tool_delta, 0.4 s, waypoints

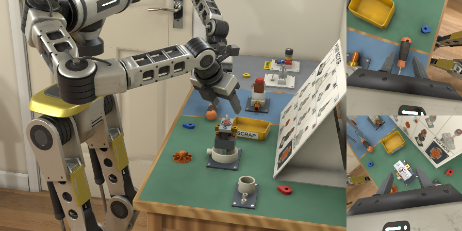R 143 579 1327, 37 81 45, 77 0 -64, 60. L 136 684 1665, -6 87 -49, -99 0 13, 46. Base. Camera 753, 0 42 91, 100 -1 0

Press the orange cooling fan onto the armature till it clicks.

R487501516497497504500 L500500500 B500500500
